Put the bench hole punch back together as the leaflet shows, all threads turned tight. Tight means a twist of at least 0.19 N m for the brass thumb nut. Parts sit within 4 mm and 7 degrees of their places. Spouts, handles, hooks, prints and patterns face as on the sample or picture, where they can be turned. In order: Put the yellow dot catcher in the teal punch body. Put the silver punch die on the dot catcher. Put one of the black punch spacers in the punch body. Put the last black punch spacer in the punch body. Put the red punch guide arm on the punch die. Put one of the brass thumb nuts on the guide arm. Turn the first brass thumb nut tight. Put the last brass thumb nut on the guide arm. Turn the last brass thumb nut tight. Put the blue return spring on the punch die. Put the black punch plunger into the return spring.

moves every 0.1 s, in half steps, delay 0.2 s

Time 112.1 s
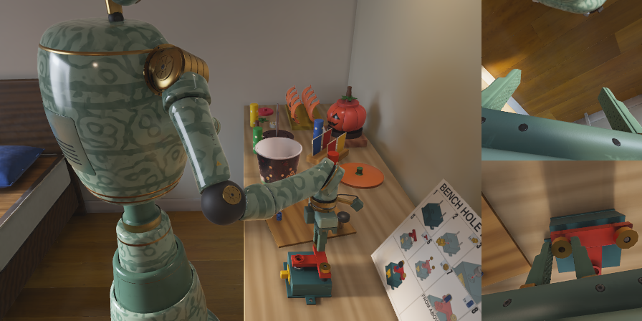C529 R547677441500600499508499400026e486612403 L465692562500600500428500569110e393636551

R500500500500612500500
R502500500500612498500e488520517
R502500498500612498500
R502500498500612500500e488522519
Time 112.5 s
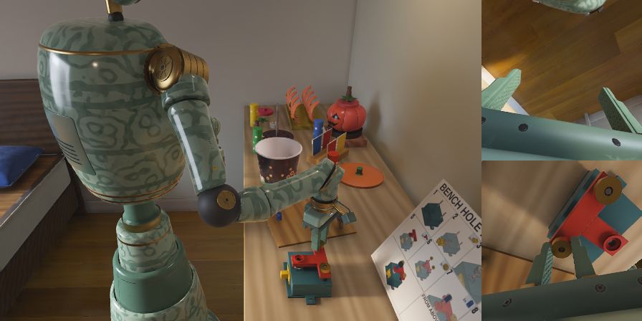C529 R547677441500600500426500433026e484616406 L465692562500600500428500569110e393636551

R502500498498612500500
R502500498498612500500e489522523
R502500498498612500500
R502500498498612500500e489520527
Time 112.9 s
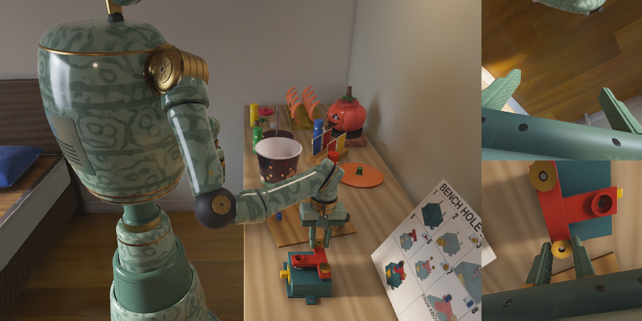C529 R547677441500600500400500509026e481620410 L465692562500600500428500569110e393637551

R500500498498612500500
R500500498498612500500e490522531
R500500498498612500500
R500500498498612500500e492524537
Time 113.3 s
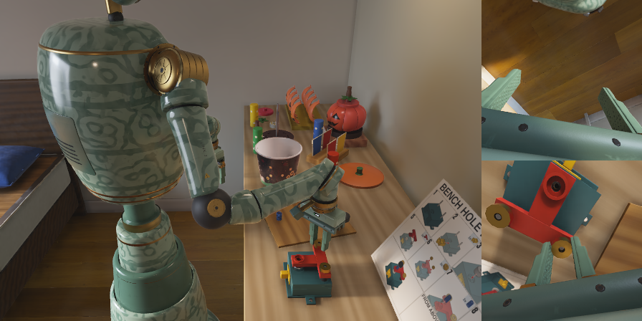C529 R547677441500600500440501580026e479625415 L465692562500600500428500569110e393636551

R502500498500614500500
R502500498500612500500
R502500498498612500500e494522550
R500500498500612500500
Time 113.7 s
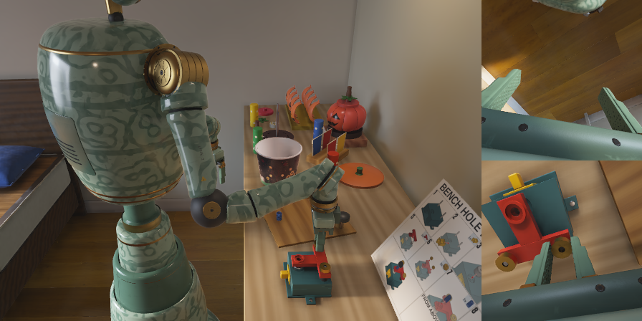C529 R547677441501600500519500598026e477630423 L465692562500600500428500569110e393636551

R500500500500610500500
R500500500500612500500
R500500500500612500500
R500500500500602500500
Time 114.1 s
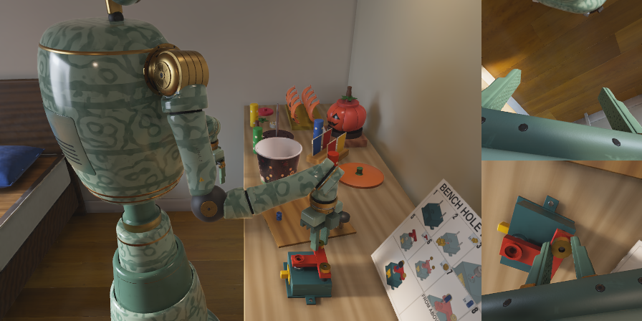C529 R547677441501600499585500552026e475634434 L465692562500600500428500569110e393636551

R500500500500586500500
R500500500500550500500
R500500500500518500500
hold
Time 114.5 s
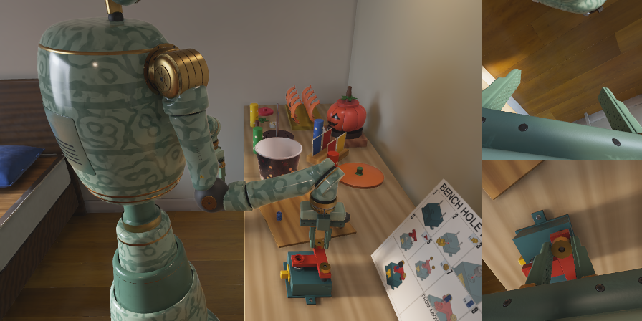C529 R547676440501600499600499491026e476637447 L465692562500600500428500569110e393636551

hold
R500500500500500500510
R500500500500500500507
hold
R500500500
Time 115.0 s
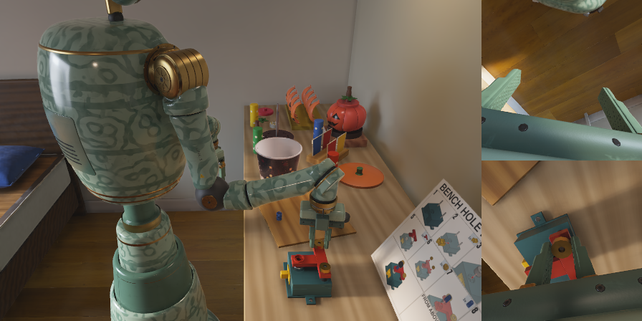C529 R547676440501600499599499483036e476637449 L465692562500600500428500569110e393636551

R500500500500482500500
R500500500500452500500
R500498498500424500500
R500498498500404500500
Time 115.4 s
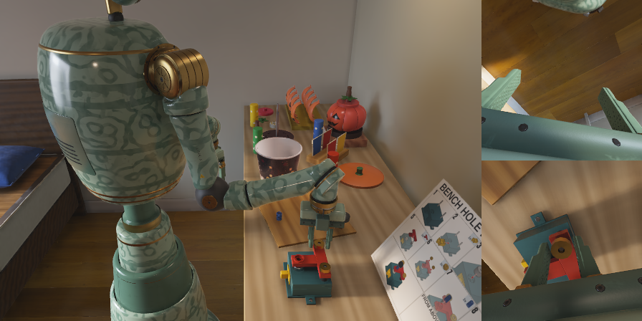C529 R547677440501600499599499484033e476637448 L465692562500600500428500569110e393636551

R500498500500392500500
R500500500500388502500
R500500500502388502500
R498498500502388500500
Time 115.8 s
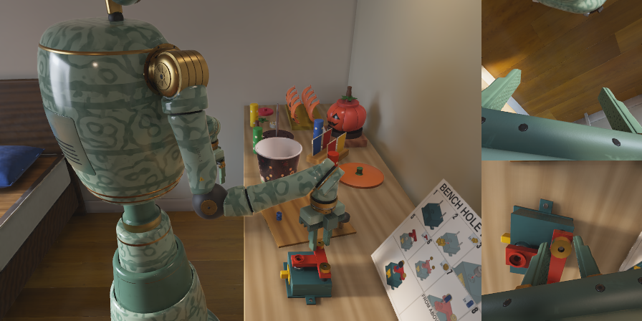C529 R547677440501600499585500553033e476635436 L465692562500600500428500569110e393636551

R498498500502388500500
R500500498500390500500
R500500498500388500500
R500498500500388500500e508480465
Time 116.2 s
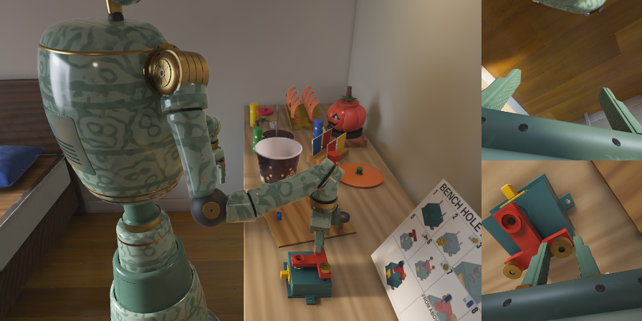C529 R547677441500600499518501598033e477630423 L465692562500600500428500569110e393636551

R500498500500390500500
R500498500500388500500
R498500500500388500500e509478475
R500500500500390500500
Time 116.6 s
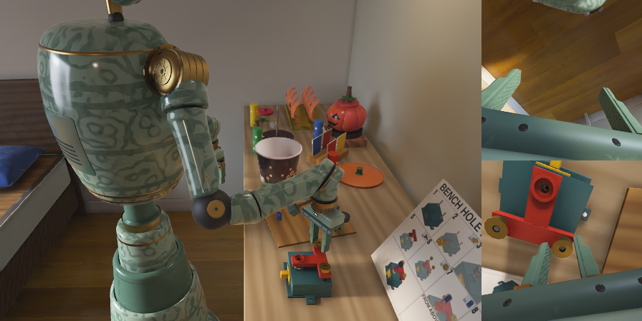C529 R547677441501600499448501585033e479625415 L465692562500600500428500569110e393637551

R500498502502390500500e510482481
R500498500500386502500
R500500500500386500500e510482481
R500500500500388500500
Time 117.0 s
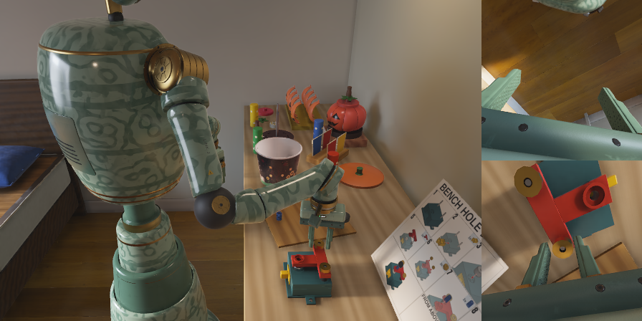C529 R547677441501600499402501520033e481620410 L465692562500600500428500569110e393636551

R498498500500388500500e508484485
R498498500500388500500
R498500500502386500500e508484487
R500500500502388500500
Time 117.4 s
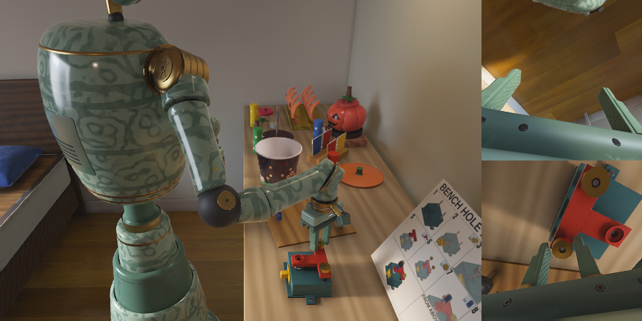C529 R547677441500600499426499433033e484616406 L465692562500600500428500569110e393636551

R500500500500396500500e509486489
R500498500500408500500
R500498500500436500488
R500498500500470500500
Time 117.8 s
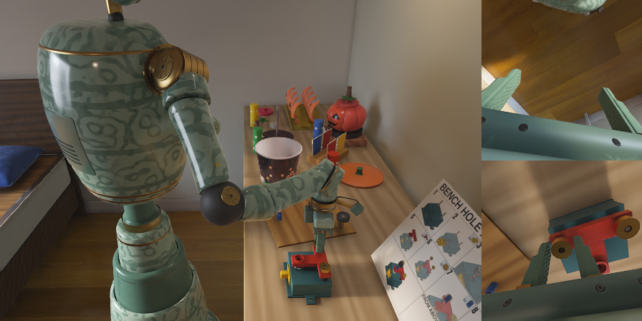C529 R547677441500600500489500401033e486613403 L465692562500600500428500569110e393636551

hold
hold
R498500500500502500495
hold
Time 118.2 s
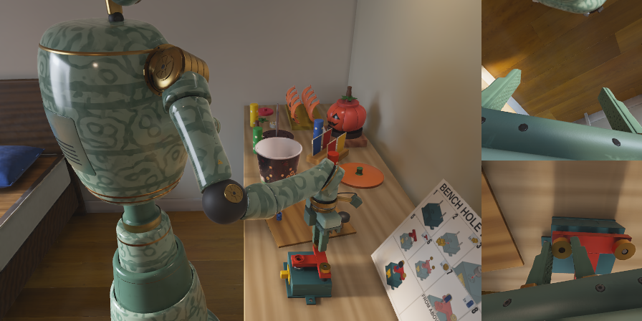C529 R547677441500600499527499404026e487611402 L465692562500600500428500569110e393636551

R498500500500500500500
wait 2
R500500500500530500500e493508505
R500500500500564500500
R500500500500590500500e491516511
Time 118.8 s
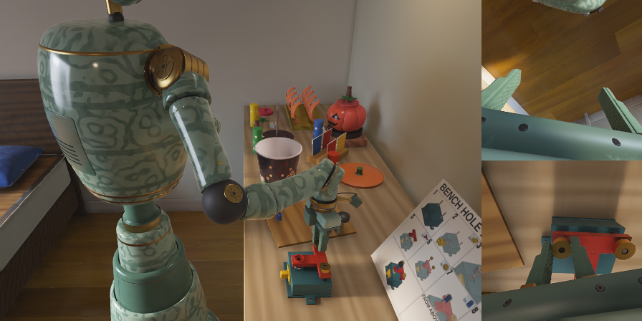C529 R547677441500600499527499404026e487611402 L465692562500600500428500569110e393636551

R500500500500604500500
R500500500500610500500e488518515
R500500500500612500500
R500500500500614500500e488520517
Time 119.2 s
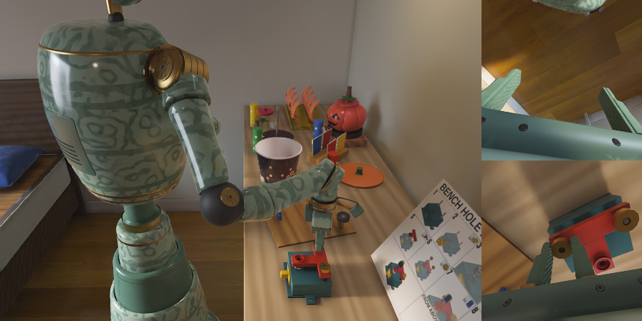C529 R547677441500600499468499405026e485614404 L465692562500600500428500569110e393636551

R500500500500612500500
R500500500500612500500e488520519
R500500500500612500500
R500500500500612500500e489522523
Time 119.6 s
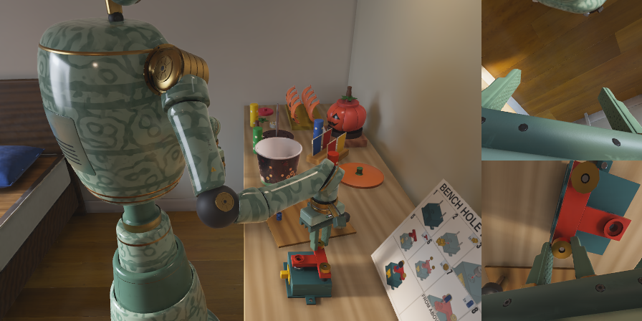C529 R547677441500600500408500461026e483618407 L465692562500600500428500569110e393636551

R500500500500612500500
R502500500500610500500e491522527
R502500500500610500500
R502500500500612500500e490522531
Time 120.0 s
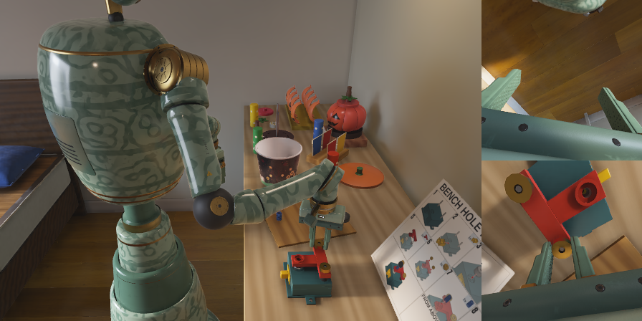C529 R547677441500600500409500542026e480622412 L465692562500600500428500569110e393636551

R502500500500614500500
R502500500500614500500e492524537
R502500500500612500500
R502500498500612500500
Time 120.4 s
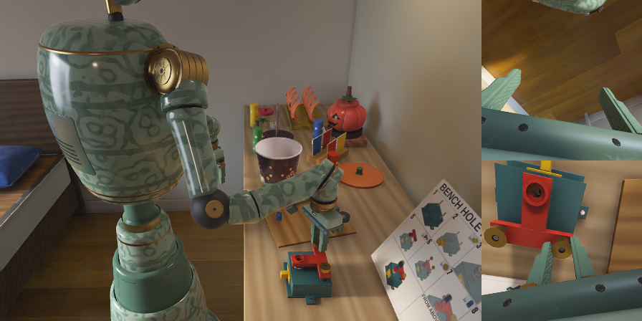C529 R547677441501600499469501595026e478627418 L465692562500600500428500569110e393636551

R502500498500612500500e494524550
R502500498500612500500
R502500498500612500500
R502500498500614500500
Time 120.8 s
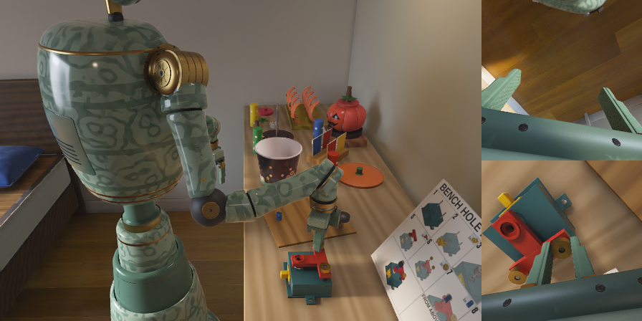C529 R547677441501600499550500587026e476632427 L465692562500600500428500569110e393636551

R502500498500610500500
R500500498500596500500
R500500500500578500500
R500500500500546500500
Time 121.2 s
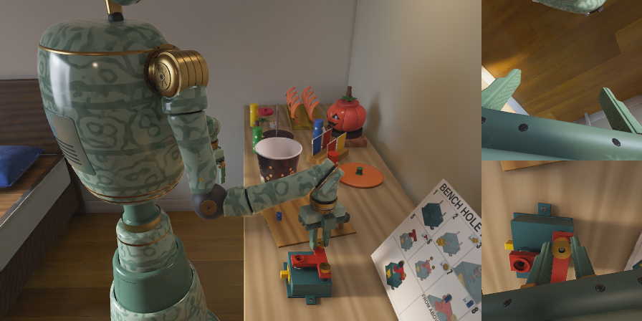C529 R547677441501600499595500532026e476636440 L465692562500600500428500569110e393636551

hold
hold
R500500498500500500510
R500500498500500500508
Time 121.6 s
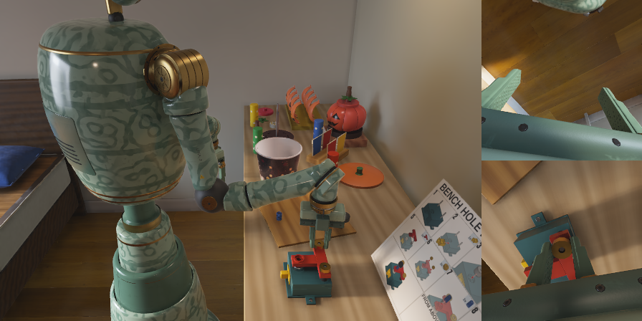C529 R547677441501600499599499485026e476637447 L465692562500600500428500569110e393636551

hold
hold
R500500500500494500500
R500500500500468500500
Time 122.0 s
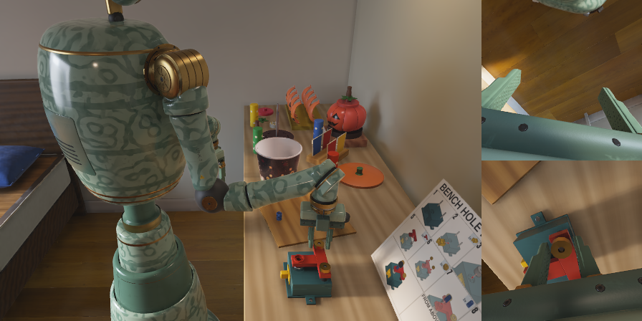C529 R547677440501600499599499485034e476637447 L465692562500600500428500569110e393636551

R500498500500436500500
R500498500500410500500
R500498500500396500500
R498500500500388500500
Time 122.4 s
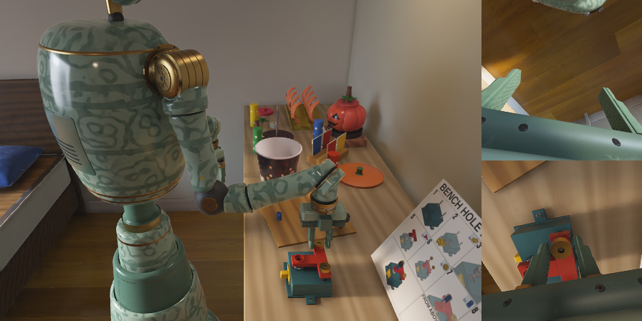C529 R547677440501600499600499501034e476637443 L465692562500600500428500569110e393636551

R498500500500388500500
R500498498502390500500
R500498498502390500500
R500500500500388500500
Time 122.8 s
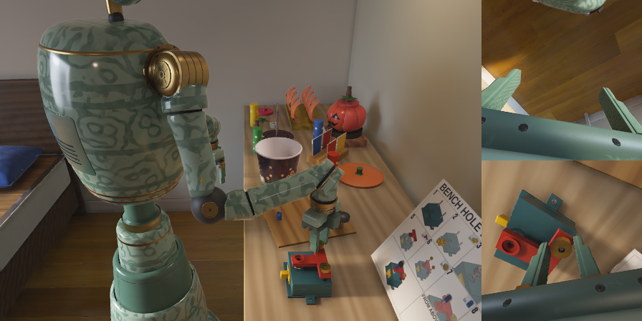C529 R547677440501600498570501571034e476633429 L465692562500600500428500569110e393636551

R500500500500388500500
R500498500500388500500e510478467
R498498500500388500500
R500498500500386500500e509480473
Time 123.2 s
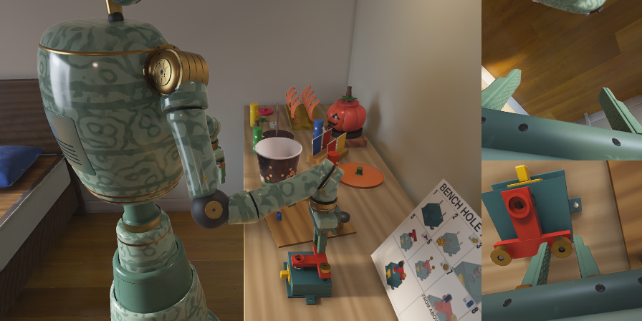C529 R547677441501600499485501599034e478627418 L465692562500600500428500569110e393636551

R500500500500390502500
R500500500500390502500
R498500500500388500500e509480477
R498498500502386500500
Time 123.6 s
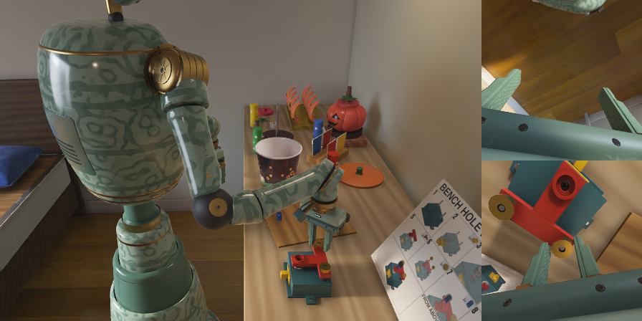C529 R547677441500600499417501555034e480623412 L465692562500600500428500569110e393636551

R500498500502386500500e508482483
R500500500500388500500
R500500500500388500500e508484485
R500498500500386500500
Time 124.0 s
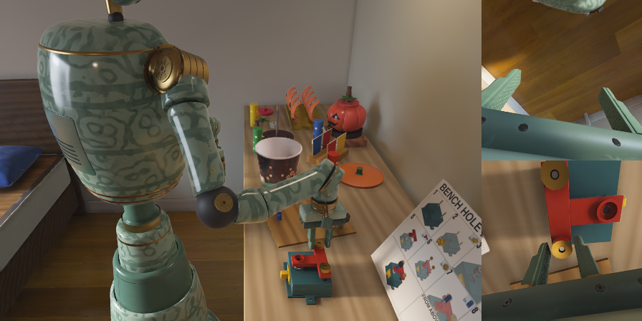C529 R547677441500600499403500475034e483618408 L465692562500600500428500569110e393636551

R500498500500388500500
R500500500500388500500e508484487
R498500500502390500500
R498498500502402500500
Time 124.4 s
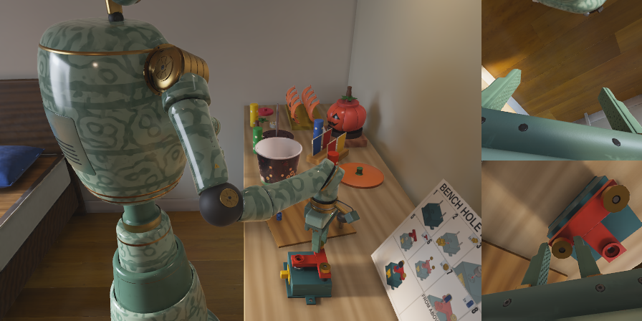C529 R547677441500600499453499412034e485614404 L465692562500600500428500569110e393636551

R500498500500418500488e505490493
R500500500500452500500
R500500500500484500500
hold
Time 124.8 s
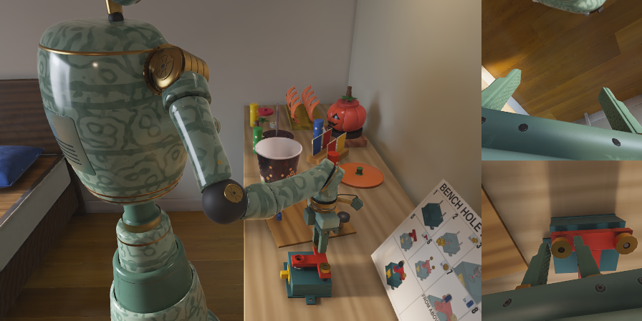C529 R547677441500600499523499403027e487611402 L465692562500600500428500569110e393636551

R500500500500500500493
R500500500500500500504
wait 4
R500500500500534500500
R500500500500568500500
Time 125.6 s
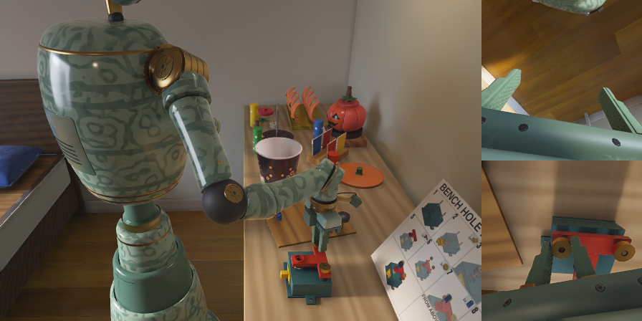C529 R547677441500600499530500405027e487611402 L465692562500600500428500569110e393636551

R500500500500592500500e491516511
R500500500500604500500
R500500500500610500500e488520515
R500500500500612500500
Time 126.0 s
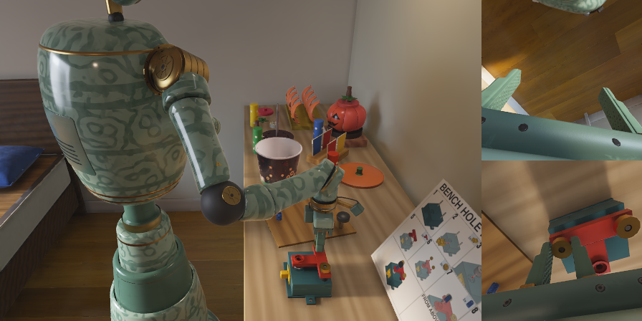C529 R547677441500600500478500402027e486613403 L465692562500600500428500569110e393636551

R500500500500614500500e488520517
R500500500500612500500
R500500500500614500500e489520521
R500500500500612500500
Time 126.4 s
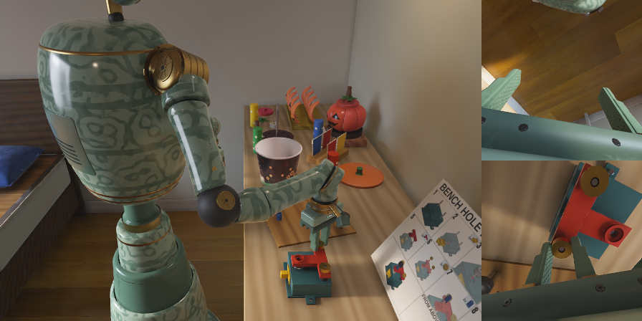C529 R547677441500600500413500451027e483616406 L465692562500600500428500569110e393636551

R500500500500612500500e489522523
R502500500500612500500
R502500500500612500500e491522525
R502500500500612500500
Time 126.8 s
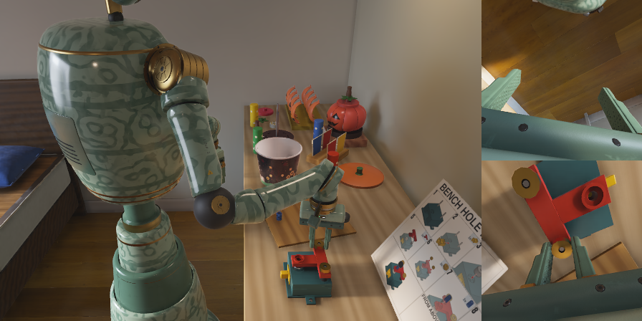C529 R547677441501600500405501531027e481621410 L465692562500600500428500569110e393636551

R502500500500610500500e491522529
R502500500500612500500
R502500500500612500500e492524537
R502500498500612500500
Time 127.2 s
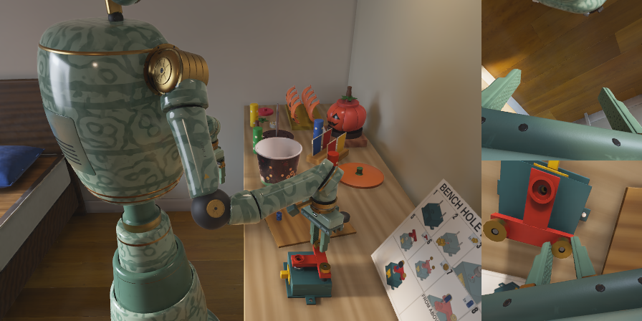C529 R547677441501600499459501591027e479625415 L465692562500600500428500569110e393636551

R502500498500612500500
R502500498500612500500e494524548
R502500498500612500500
R502500498500614500500
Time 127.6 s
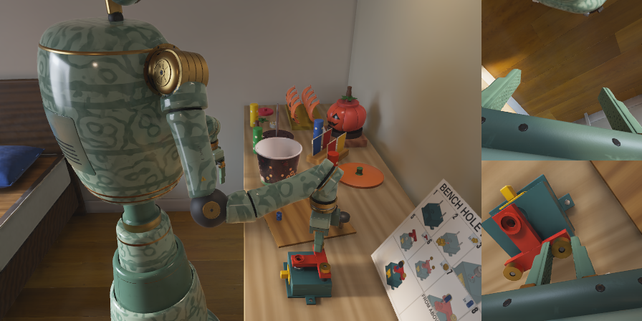C529 R547677441501600499539501592027e477630423 L465692562500600500428500569110e393636551

R502500498500614500500
R502500498500610500500
R502502498500598500500
R500502500500582500500
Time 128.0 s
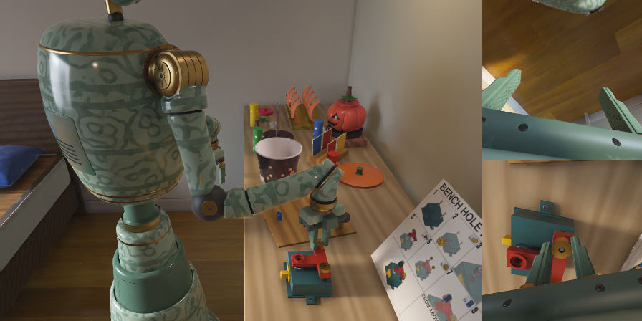C529 R547677441501600499595500532027e476635435 L465692562500600500428500569110e393636551

R500502500500548500500
R500502500500518500500
hold
hold
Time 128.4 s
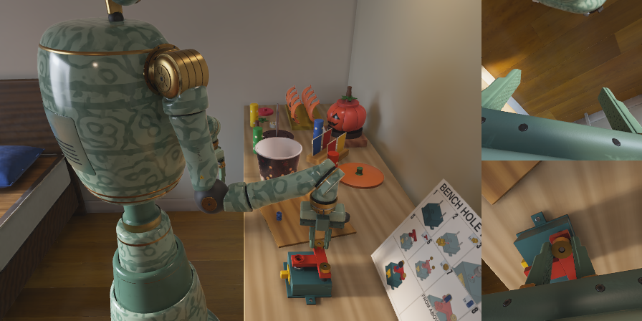C529 R547677441501600499599499484027e476637446 L465692562500600500428500569110e393636551

R500502498500498500510
R500502498500498500507
R500500500
hold
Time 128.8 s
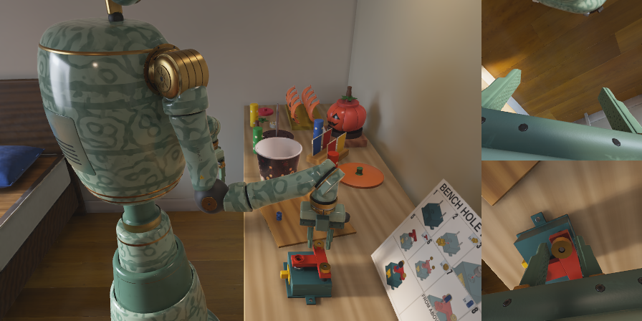C529 R547677440501600499599499484037e476637446 L465692562500600500428500569110e393636551

R500498500500494500500
R500498500500468500500
R500500500500438500500
R500500498500412500500
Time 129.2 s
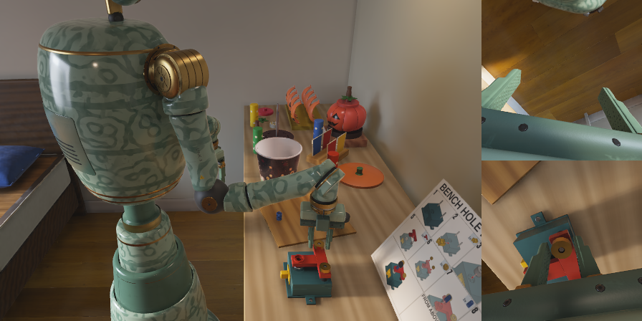C529 R547677440501600499599499485034e476637446 L465692562500600500428500569110e393636551

R500498498500396500500
R500498498500388500500
R498500498502390500500
R498500500502390500500
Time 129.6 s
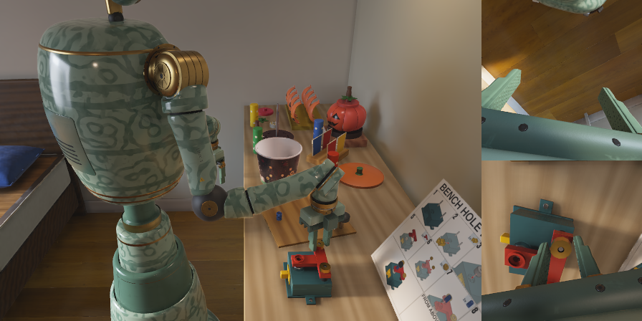C529 R547677440501600498585500553034e476635435 L465692562500600500428500569110e393636551

R500498500500388500500
R500498500500388500500
R500498500500390500500e510478463
R500498500500388500500
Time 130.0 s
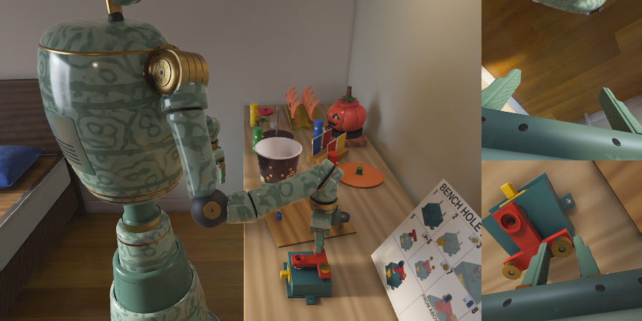C529 R547677440501600499527501596034e477630423 L465692562500600500428500569110e393636551

R500500500500388502500e511478471
R500500500500386500500
R500500500502388500500e509480475
R500498500502388500500
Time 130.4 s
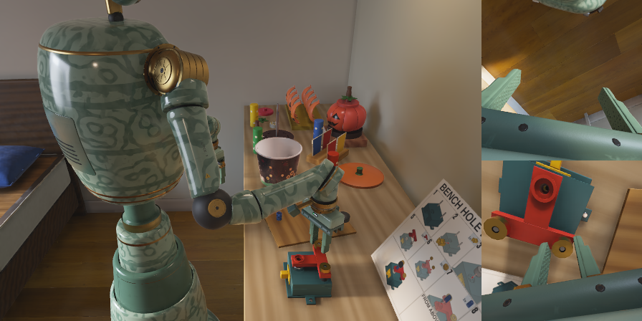C529 R547677441501600499448502585034e479625415 L465692562500600500428500569110e393636551

R500498500500388500500
R498498500500388500500e510480481
R498500500500388500500
R500500500500386500500e510484483
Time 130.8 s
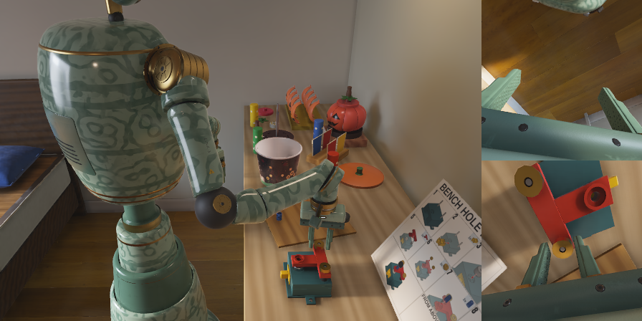C529 R547677441500600499400501509034e482620409 L465692562500600500428500569110e393636551

R500500500500388500500
R500498500500388500500e510482485
R500498500500388500500
R498498500500386500500e509484489
